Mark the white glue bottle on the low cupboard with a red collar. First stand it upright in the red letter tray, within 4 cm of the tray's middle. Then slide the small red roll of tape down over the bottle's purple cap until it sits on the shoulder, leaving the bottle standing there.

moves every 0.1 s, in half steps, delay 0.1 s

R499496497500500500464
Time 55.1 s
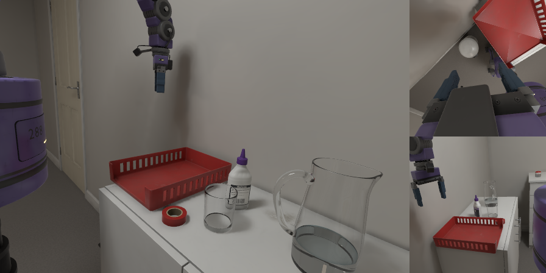C514 R454511473499600499528500404094e426406440

R509498489
R523502470
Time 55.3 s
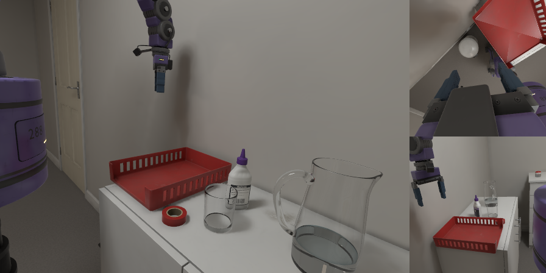C514 R454511472499600499528500404087e426406440

R542506450
R558508433
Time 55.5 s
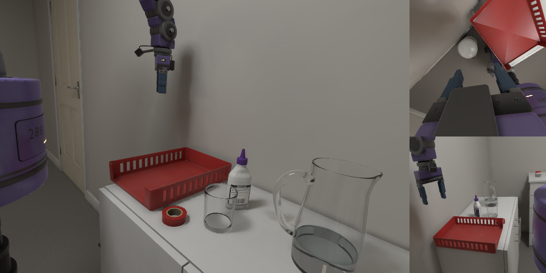C514 R457511469499600500528500404069e428406439

R566512423
R567514419
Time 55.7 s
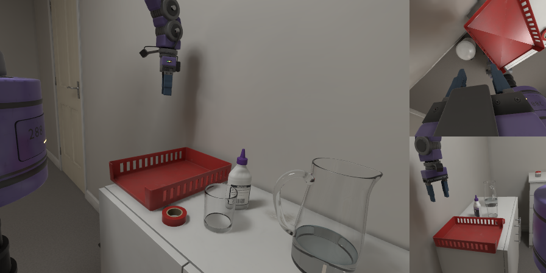C514 R465513461499600500528500404058e434406434

R565512420
R565512420
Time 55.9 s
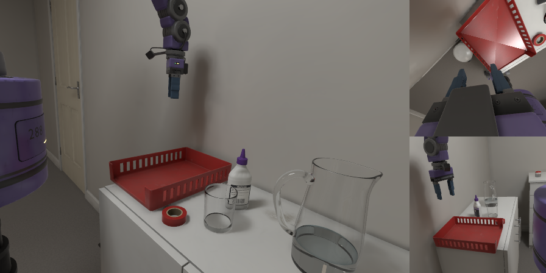C514 R472515453499600500528500404058e440408428

R567514421
R568514422
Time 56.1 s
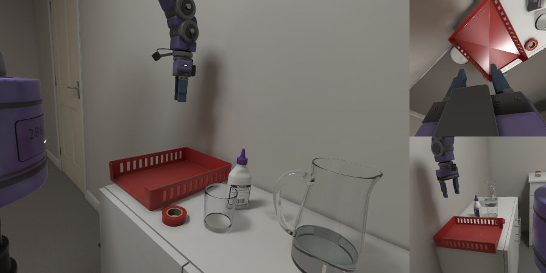C514 R481517442499600500528500404058e449410418

R568512424
R568512422
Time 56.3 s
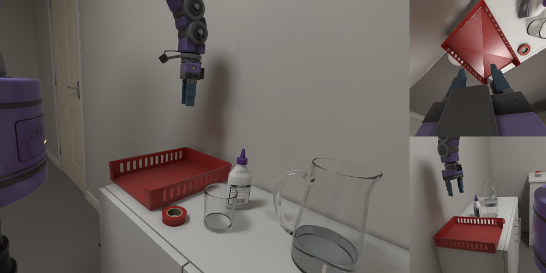C514 R489519434499600500528500404058e455412412

R567514421
R564516422
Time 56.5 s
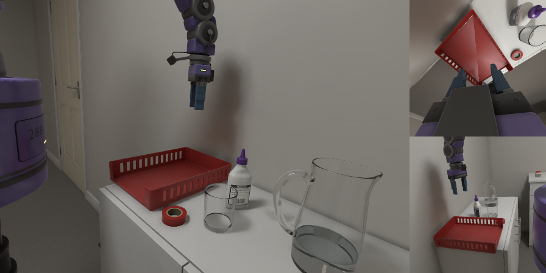C514 R495520428499600500528501404058e458414409

R566516423
R568516424499500497500
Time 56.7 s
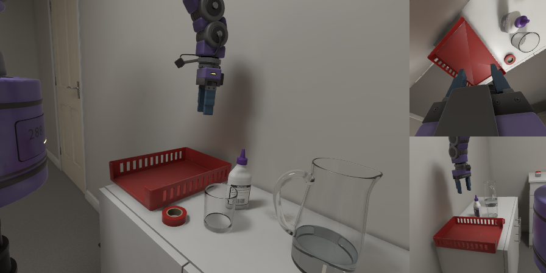C514 R502522419498600500528501404058e463417403

R566518423
R564520427
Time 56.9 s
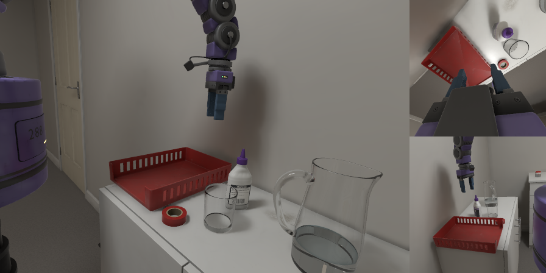C514 R512525409499600500528500404058e470422395

R560520432
R553520439
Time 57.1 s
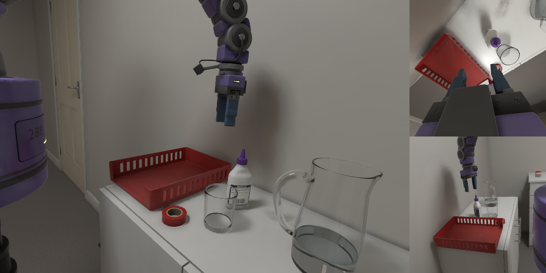C514 R517527403498600500528500404058e472425393

R542520450
R535516460
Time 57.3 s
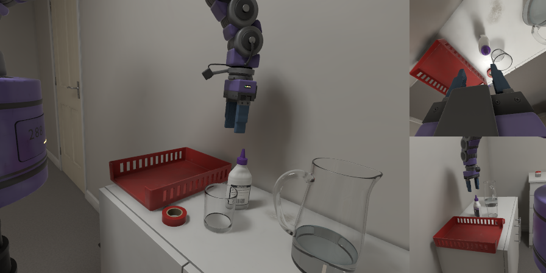C514 R522530397499600500528500404058e476429389

R523518470
R514518482
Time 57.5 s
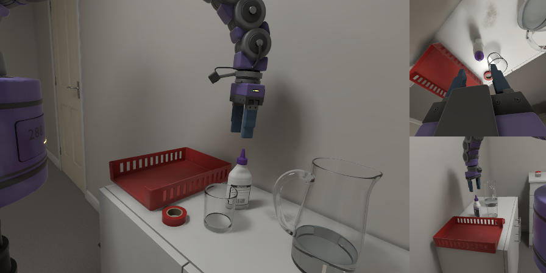C514 R526532393499600500528500404058e479433387

R507508492
hold
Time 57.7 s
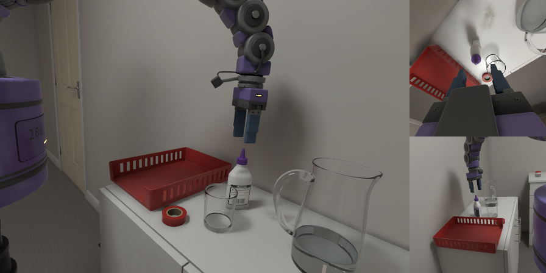C514 R527534391499600500528500404058e480435386

hold
hold
